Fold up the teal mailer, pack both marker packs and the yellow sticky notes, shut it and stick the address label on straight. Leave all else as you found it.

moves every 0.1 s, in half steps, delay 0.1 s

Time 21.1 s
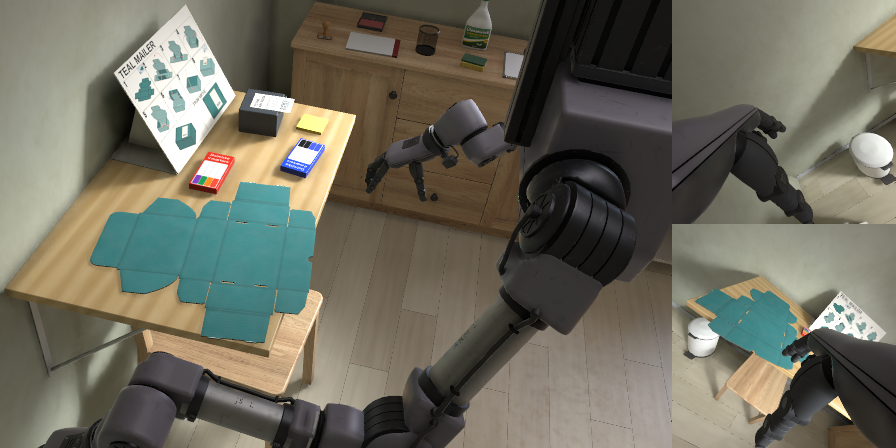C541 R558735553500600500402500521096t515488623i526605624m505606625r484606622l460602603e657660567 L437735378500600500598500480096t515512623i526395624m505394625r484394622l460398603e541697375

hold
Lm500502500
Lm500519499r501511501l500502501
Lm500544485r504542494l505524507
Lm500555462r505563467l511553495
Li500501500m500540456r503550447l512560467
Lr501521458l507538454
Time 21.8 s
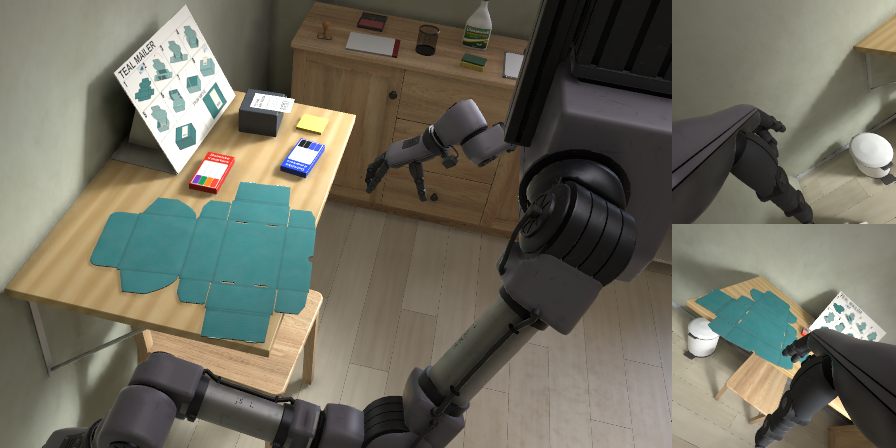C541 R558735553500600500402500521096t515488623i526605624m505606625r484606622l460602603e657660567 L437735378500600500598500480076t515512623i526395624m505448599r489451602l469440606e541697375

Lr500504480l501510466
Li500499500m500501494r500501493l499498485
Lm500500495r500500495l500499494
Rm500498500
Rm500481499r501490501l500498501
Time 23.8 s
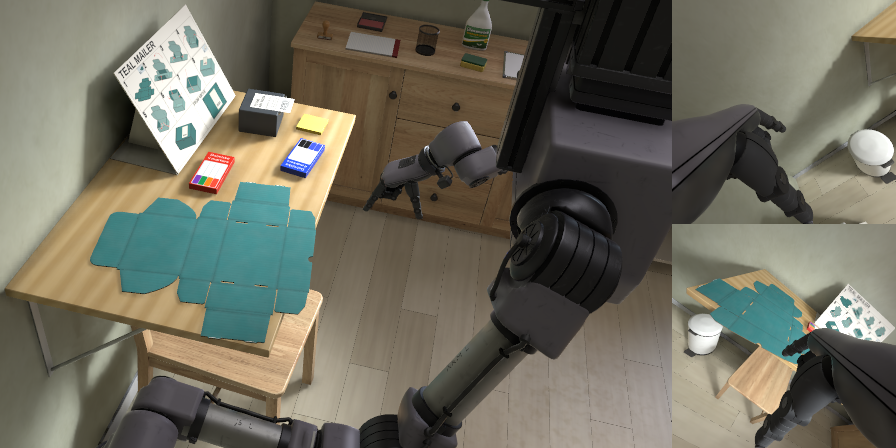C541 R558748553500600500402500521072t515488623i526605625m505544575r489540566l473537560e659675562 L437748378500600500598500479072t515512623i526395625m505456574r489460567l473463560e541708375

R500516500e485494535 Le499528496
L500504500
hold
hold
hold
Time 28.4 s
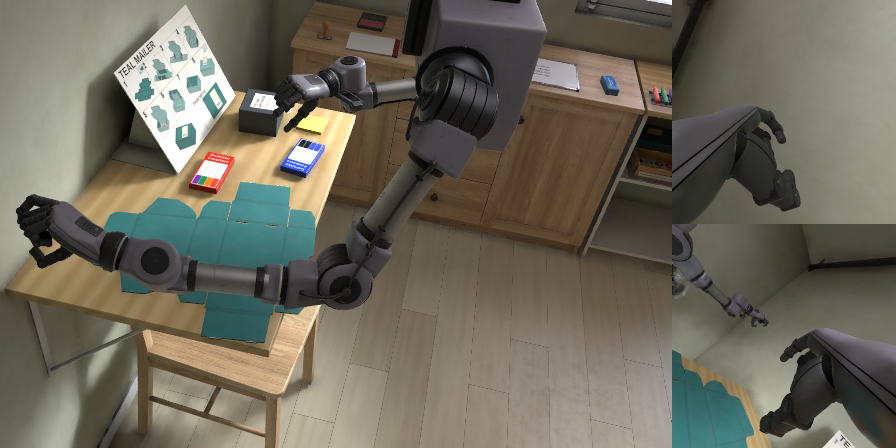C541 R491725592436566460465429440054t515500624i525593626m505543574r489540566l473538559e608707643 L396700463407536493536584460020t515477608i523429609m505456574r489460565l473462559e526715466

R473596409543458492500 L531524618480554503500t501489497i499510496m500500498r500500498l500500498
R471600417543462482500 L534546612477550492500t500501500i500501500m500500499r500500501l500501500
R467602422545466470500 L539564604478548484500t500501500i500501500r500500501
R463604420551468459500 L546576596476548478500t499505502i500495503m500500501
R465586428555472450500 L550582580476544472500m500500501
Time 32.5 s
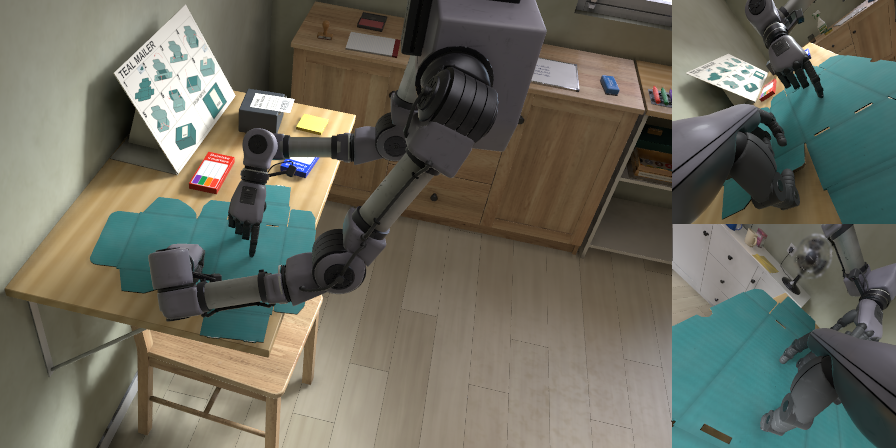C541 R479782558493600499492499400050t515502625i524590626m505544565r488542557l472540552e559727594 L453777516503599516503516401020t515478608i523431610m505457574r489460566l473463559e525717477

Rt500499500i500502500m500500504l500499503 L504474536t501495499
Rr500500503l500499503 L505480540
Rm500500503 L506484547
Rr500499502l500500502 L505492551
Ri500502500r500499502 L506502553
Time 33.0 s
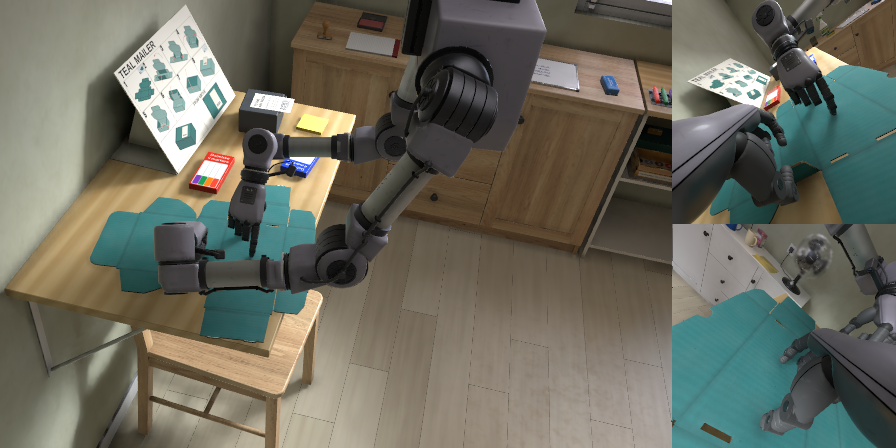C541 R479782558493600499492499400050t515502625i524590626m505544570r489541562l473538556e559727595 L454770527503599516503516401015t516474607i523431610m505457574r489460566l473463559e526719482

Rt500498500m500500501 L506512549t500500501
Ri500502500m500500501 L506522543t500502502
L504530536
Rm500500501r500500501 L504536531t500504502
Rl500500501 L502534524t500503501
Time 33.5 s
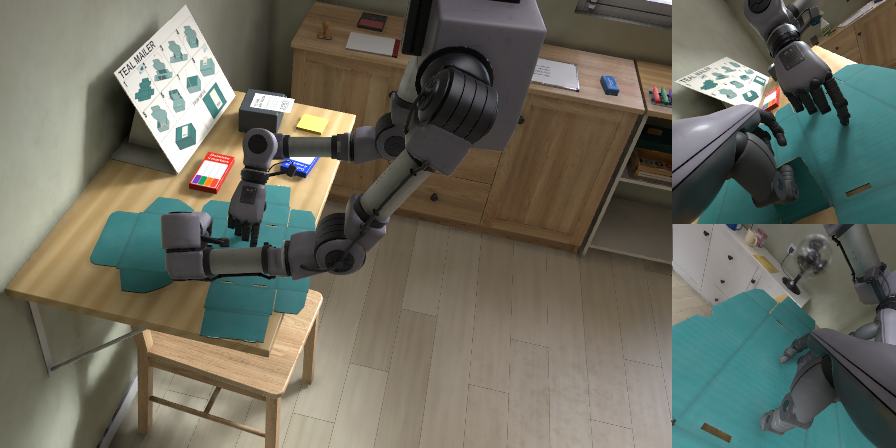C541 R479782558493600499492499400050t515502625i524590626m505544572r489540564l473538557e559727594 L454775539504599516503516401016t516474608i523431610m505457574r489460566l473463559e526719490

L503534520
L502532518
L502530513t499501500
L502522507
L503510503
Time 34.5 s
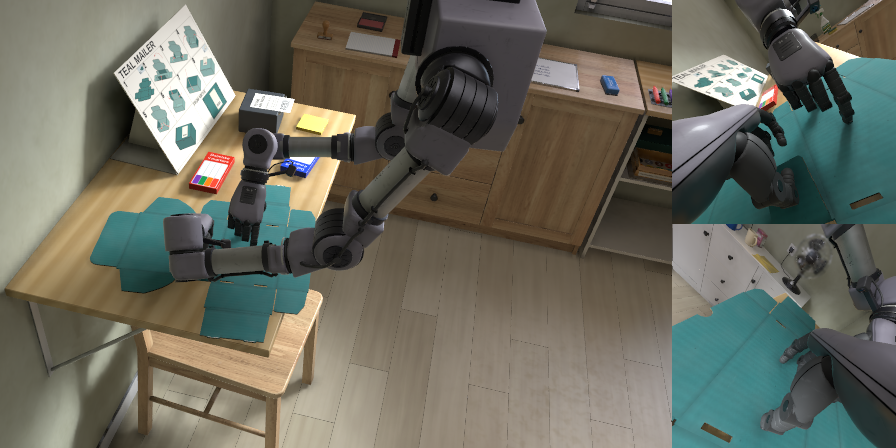C541 R479782558493600499492499400050t515502625i524590626m505544573r489540565l473538558e559727594 L454777541503599516503516401019t515477609i523431610m505457574r489460566l473463559e525718493

L499446468
L515464465
L551496459
L582522456500498500500
L594532453500496500500
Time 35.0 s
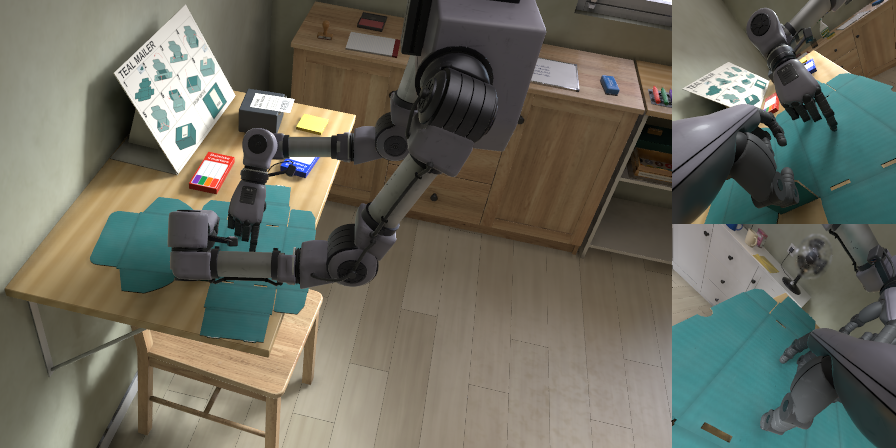C541 R479782558493600499492499400050t515502625i524590626m505544573r489540565l473538558e559727594 L461769531503599516504516401018t515476609i523431610m505457574r489460566l473463559e532721486

L591532454
L592532453
L592532453
L594532453
L591532454498502499500
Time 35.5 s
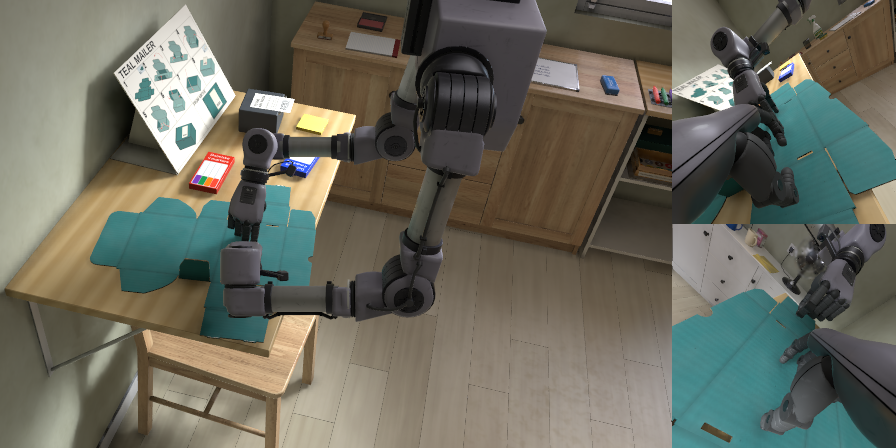C541 R479782558493600499492499400050t515502625i524590626m505544573r489540565l473538558e559727594 L486777518502599516505516401018t515476609i523431610m505457574r489460566l473463559e557726474

L592532453499504497500
L578528460501504498500
L542514479
hold
hold
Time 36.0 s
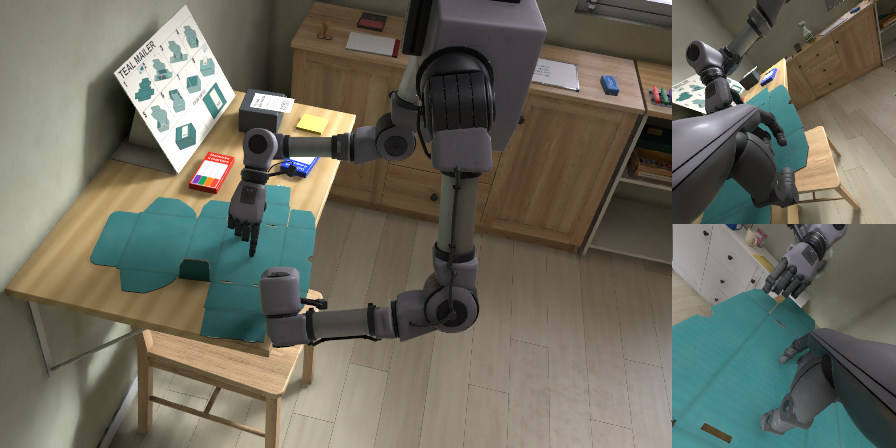C541 R479782558493600499492499400050t515502625i524590626m505544573r489540565l473538558e559727595 L504783509503599516503516401018t515476609i523431610m505457574r489460566l473463559e575723464

hold
hold
hold
L503502499
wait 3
L501514498500502500500
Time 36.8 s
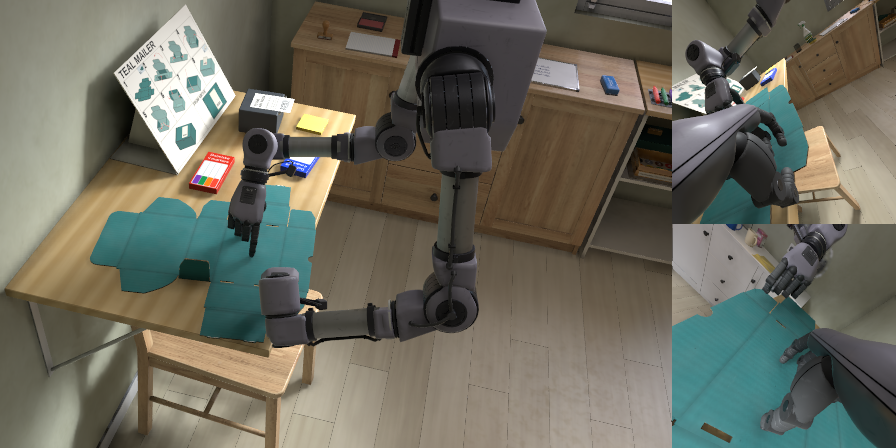C541 R479782558493600499492499400050t515502625i524590626m505544573r489540565l473538558e559727594 L504783509503599516503516401018t515476609i523431610m505457574r489460566l473463559e575723464

L500526500
L502520507500502500500
L502506511
L502500513
L502498513
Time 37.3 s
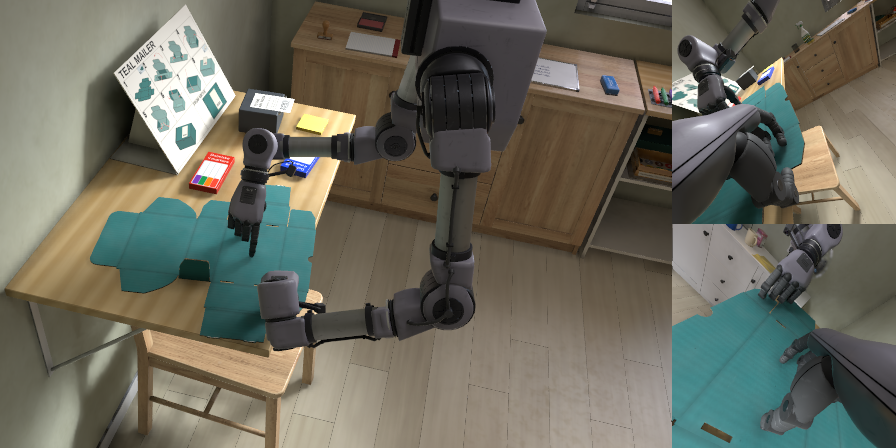C541 R479782558493600499492499400050t515502625i524590626m505544573r489540565l473538558e559727594 L504787511503599516502516401019t515477609i523431610m505457574r489460566l473463559e574724466

L501494509
L501488503
L501480503t501496499
L502472507t501496498
L502466513t501495498
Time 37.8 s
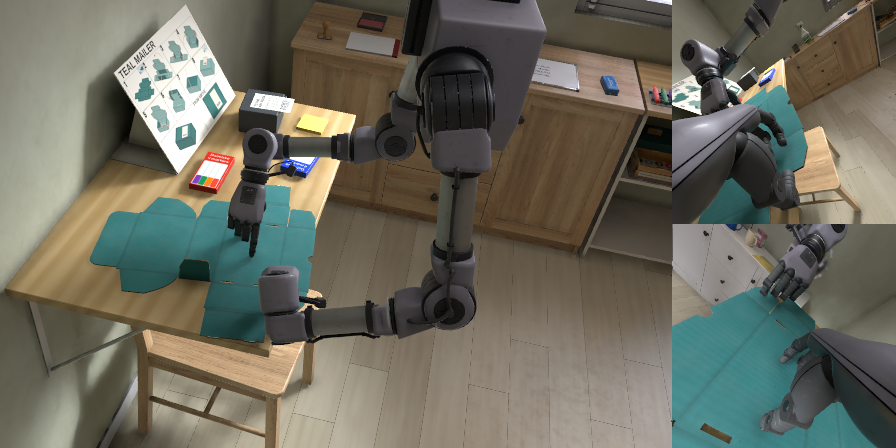C541 R479782558493600499492499400050t515502625i524590626m505544573r489540565l473538558e559727594 L504783511503599516502516401020t515479609i523431610m505457574r489460566l473463559e574724466

L502464518
L503464522
L503466527t500495499
L505470534t500495499
L503476537
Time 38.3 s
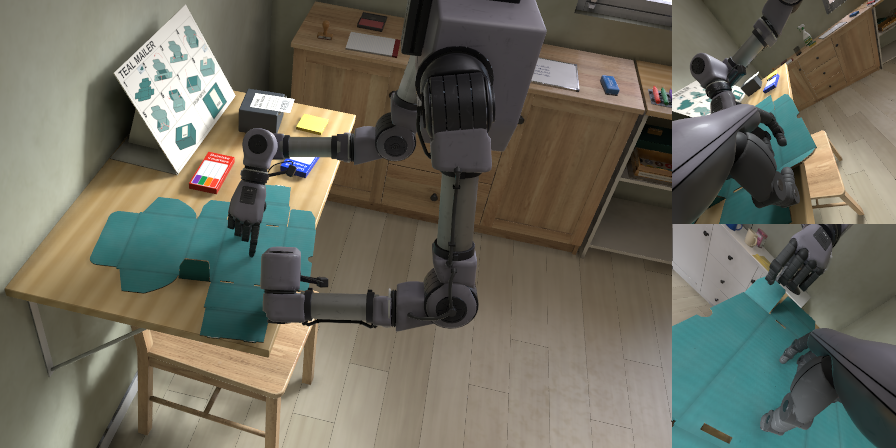C541 R479782558493600499492499400050t515502625i524590626m505544573r489540565l473538558e559727594 L504774517503599516502516401017t516476608i523431610m505457574r489460566l473463559e575724467

L504482542
L504486546t500499500
L504496548
L504506548
L503516544t500501501
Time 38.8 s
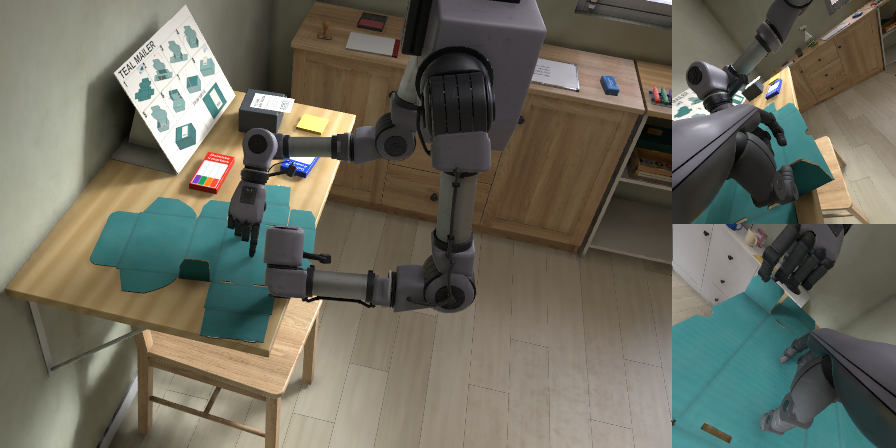C541 R479782558493600499492499400050t515502625i524590626m505544573r489540565l473538558e559727594 L505771529503599516502516401015t516474607i523431610m505457574r489460566l473463559e576726478

L503526539
L504532531t500502501
L503536527
L503536522
L502532518t500501501
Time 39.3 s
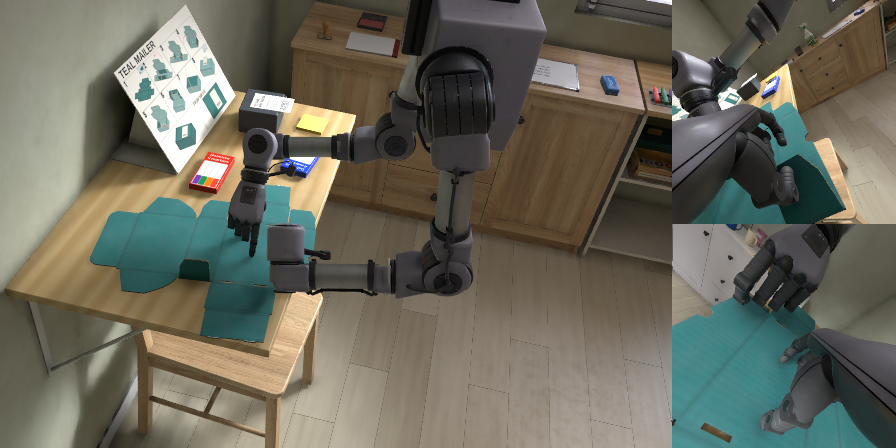C541 R479782558493600499492499400050t515502625i524590626m505544573r489540565l473538558e559727594 L505778538504599516502516401017t516475608i523431610m505457574r489460566l473463559e577727489

L502528513
L503526510t500501500
L502514505
L502502501t500501500
L500482494
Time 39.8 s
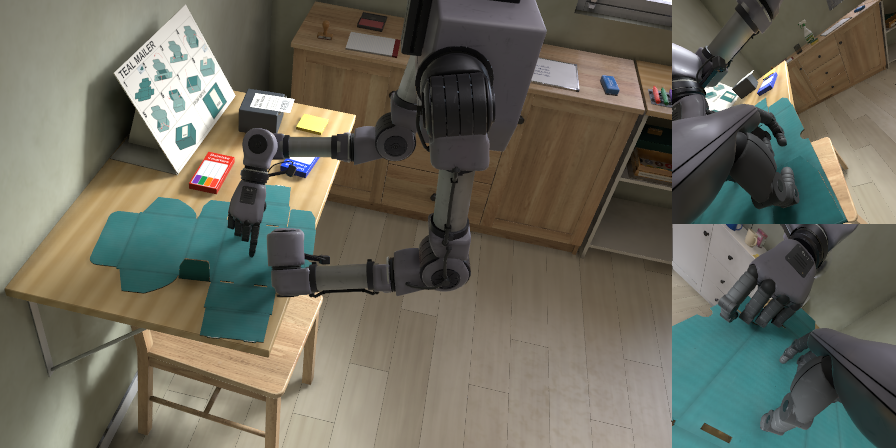C541 R479782558493600499492499400050t515502625i524590626m505544573r489540565l473538558e559727594 L505784541503599516502516401018t516476608i523431610m505457574r489460566l473463559e576727492

L502460484
L501446475
L500442470
L499446468t500499500
L497454463
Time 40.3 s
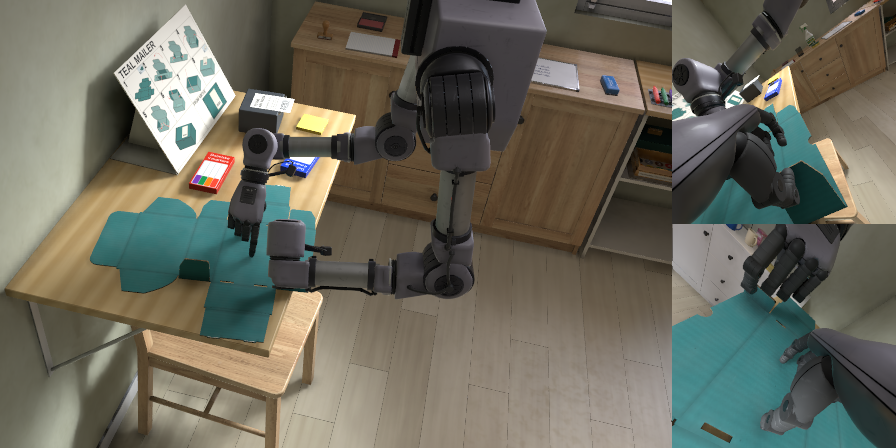C541 R479782558493600499492499400050t515502625i524590626m505544573r489540565l473538558e559727594 L505772535503599516502516401018t516477608i523431610m505457574r489460566l473463559e577727488

L478476443501504498500
L460498424499508497500
L449508413499508497500
L449514411
L450518409
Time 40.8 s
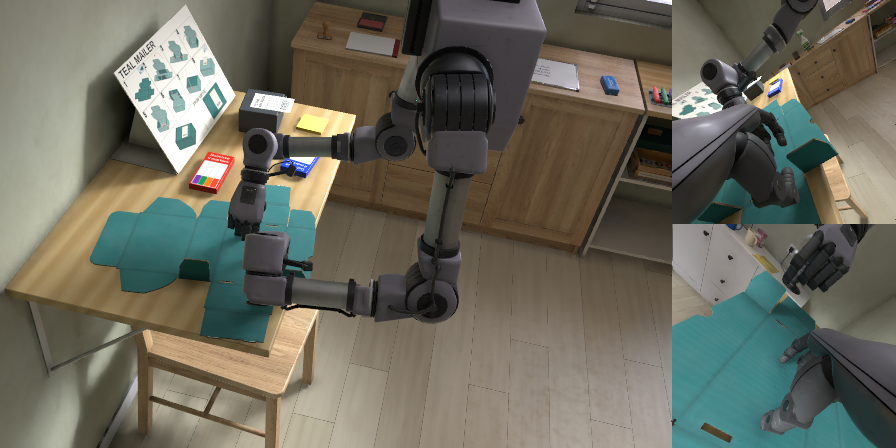C541 R479782558493600499492499400050t515502625i524590626m505544573r489540565l473538558e559727594 L496768517505599516497516401018t516476608i523431610m505457574r489460566l473463559e567726471

L452520415500500500500
L452526415500498500500
L457536420499494502500
L462554429497494503500
L471564445497494503500
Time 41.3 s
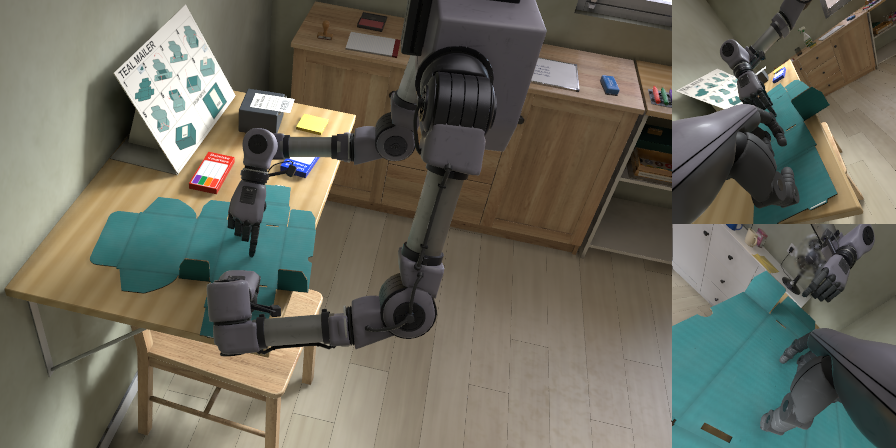C541 R479782558493600499492499400050t515502625i524590626m505544573r489540565l473538558e559727594 L483776494505599516500516401018t516476608i523431610m505457574r489460566l473463559e555721457

L486542474
L496516492
L500504500
hold
hold
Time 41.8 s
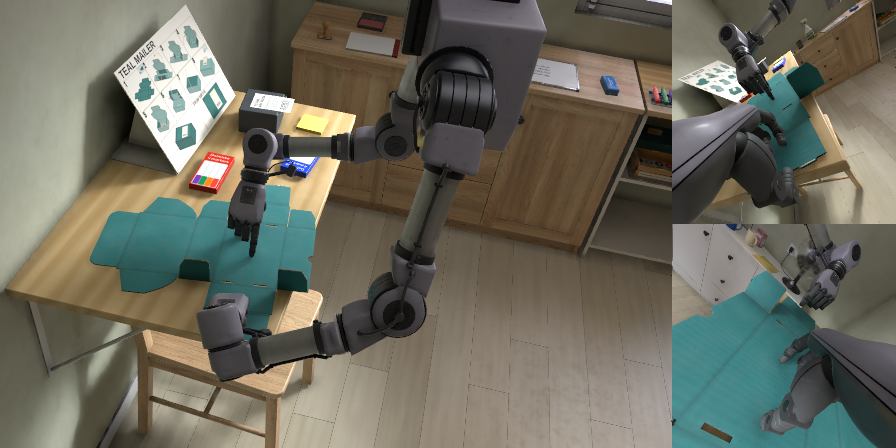C541 R479782558493600499492499400050t515502625i524590626m505544573r489540565l473538558e559727594 L480783488503599516502516401018t516476608i523431610m505457574r489460566l473463559e550719456

hold
L502512501
L501522503500498500500
L502518507
L502506511
L502500513
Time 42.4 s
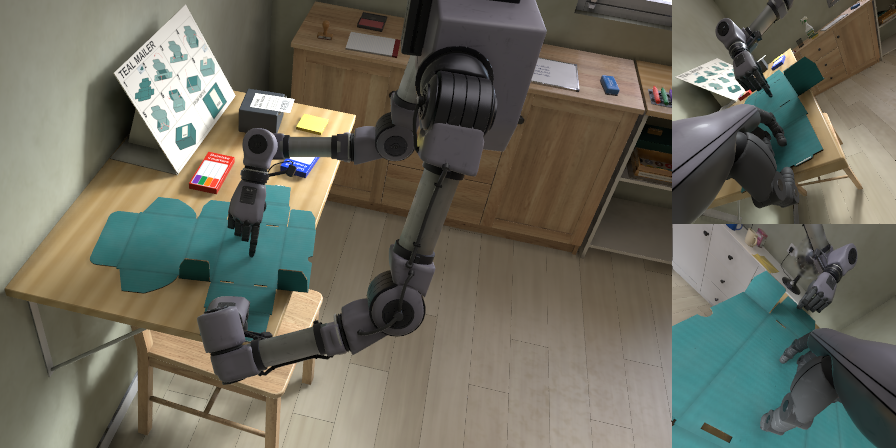C541 R479782558493600499492499400050t515502625i524590626m505544573r489540565l473538558e559727594 L480786489503599516502516401018t516476608i523431610m505457574r489460566l473463559e550720457

L503500514
L504494508
L503488503t500497499
L501478504
L502472507t501496498
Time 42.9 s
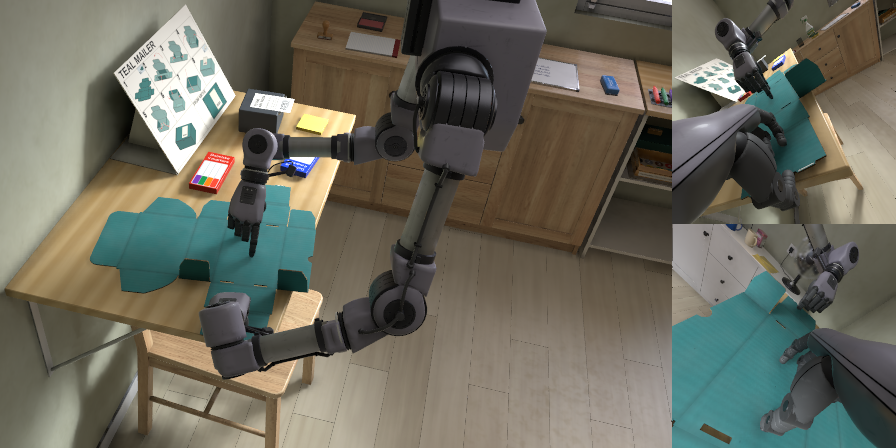C541 R479782558493600499492499400051t515501625i524590626m505544573r489540565l473538558e559727595 L480785491503599515503515401020t515479609i523431610m505457574r489460566l473463559e551720458

L502464513t501495498
L503462520
L504462529t500494498
L505466534
L505472540t501493499
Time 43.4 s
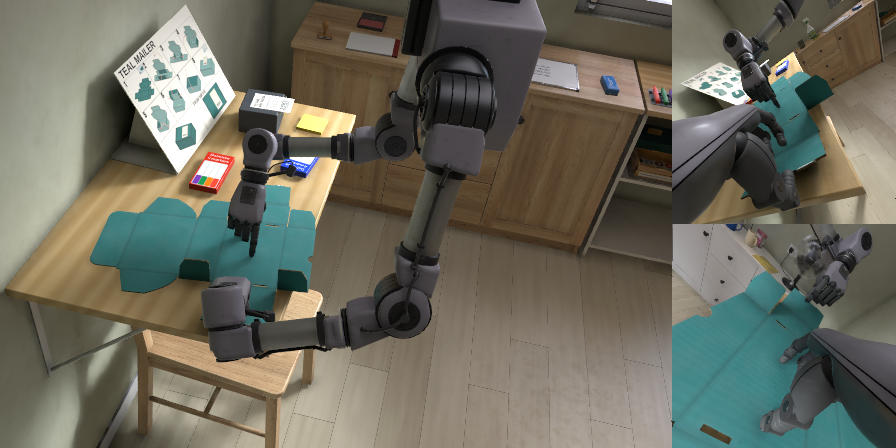C541 R479782558493600499492499400051t515501625i524589626m505544573r489540565l473538558e559727595 L480775494503599515503515401020t515479609i523431610m505457574r489460566l473463559e553720456

L504474546t501493499
L504482553
L504490555
L505500555
L506510553t500499501
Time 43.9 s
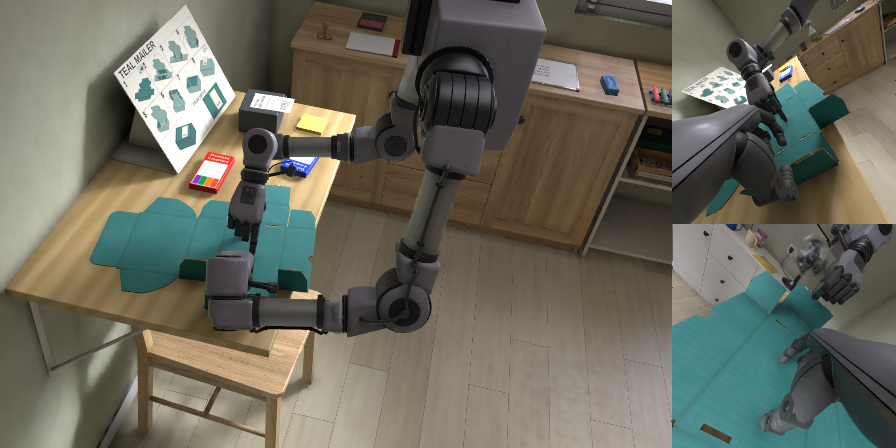C541 R479782558493600499492499400051t515501625i524590626m505544573r489540565l473538558e559727594 L480769505503599515502515401014t516473606i523431610m505457574r489460566l473463559e553723462

L506520547t500501502
L504530542t500503503
L504538536t499505503
L504538529t499505503
L504526518t499504501
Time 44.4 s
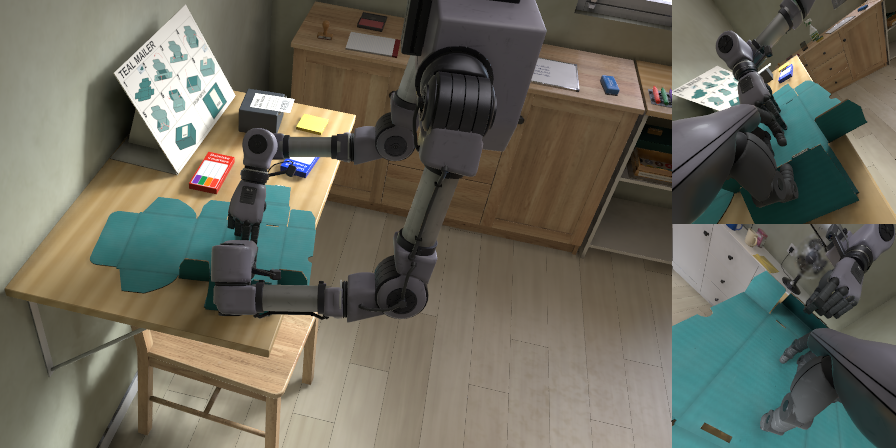C541 R479782558493600499492499400050t515502625i524590626m505544573r489540565l473538558e559727594 L481774518503599515502515401015t516473608i523431610m505457574r489460566l473463559e554725473

hold
L502480490t500503500
L499452474
L500440466
L498444471t500499500
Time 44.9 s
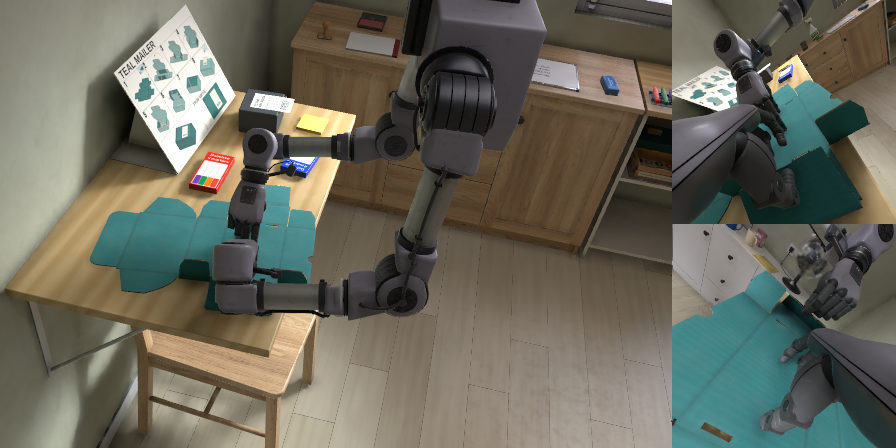C541 R479782558493600499492499400050t515502625i524590626m505544573r489540565l473538558e559727594 L481772517503599515502515401019t515478609i523431610m505457574r489460566l473463559e554725472

L490452498
L485460522
L490478522t500499499
hold
hold
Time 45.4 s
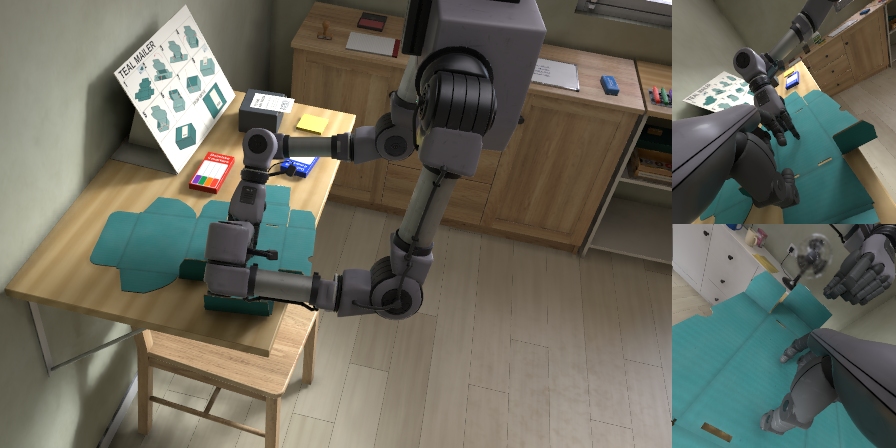C541 R479782558493600500492499400050t515502625i524591626m505544573r489540565l473538558e559727594 L479761517503599515502515401018t515477609i523431610m505457574r489460566l473463559e551725471

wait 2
Lt500502504i500496505m500500504
Lt500511512i501485513m500495522
Lt500525516i502472515m500478542
Lt500530510i502473509m500446544
Lt500522503i502481501m500448527
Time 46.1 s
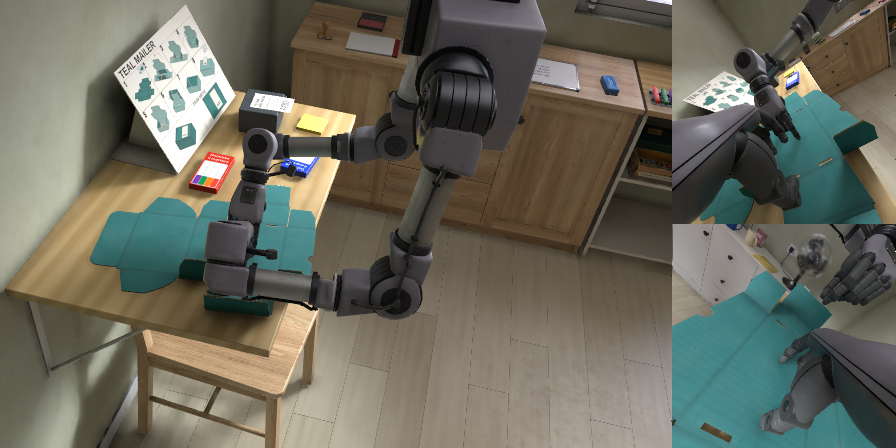C541 R479782558493600499492499400050t515502625i524590626m505544573r489540565l473538558e559727594 L479761517503599515502515401041t515488621i524414624m505452599r489460566l473463559e551725471

Li501492498m500461507
Lt500505499m500483500
hold
hold
R505502504
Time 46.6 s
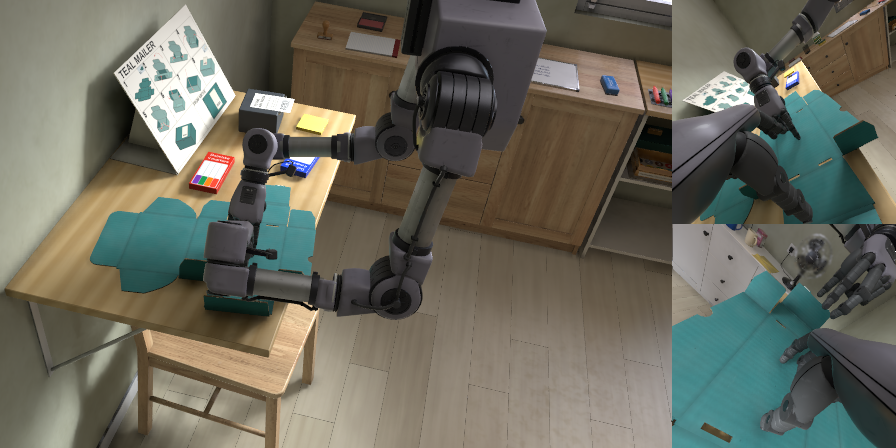C541 R479782558493600499492499400050t515502625i524590626m505544573r489540565l473538558e559727594 L479761517503599515502515401096t515512623i526398626m505394626r489460566l473463559e551725471

R505486504 L501504504t500499501i500499500m500501500
R502470501t500498500i500502500m500500502r500500501l500499501 L501518526497500503500t500495502i500502500m500505500
R497464503t500501500i500499500 L501534549493500506500t500492502m500508500
R485482522499498497500t500504498i500496498r500500501 L503540561491500507500t500493501i500503500m500510500
R472500541495494496500t500508493i499492493 L503542561489500507500i500503499m500504499
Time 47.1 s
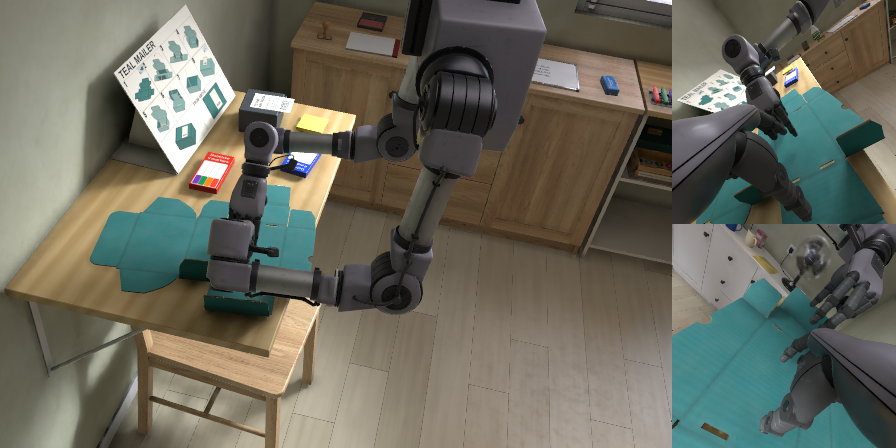C541 R480777559493600500492500400054t515500625i525593626m505544574r489540565l473537559e559727594 L479765523501599513502513401093t515508624i525401626m505399626r489460566l473463559e552726477

R464508553493494495500t500510489i499490489 L501542560489502507500i500503500m500503500
R464512553493496495500t500510486i499490486 L501540560489504507500i500503500
R464514551491498495500t500510490i499491490 L501542560489504507500
R464512551493500495500t500510495i499491496 L501540556491504507500t500499499m500501500
R464510551493502495500t500503500i500499500 L503534533t500498500m500502500
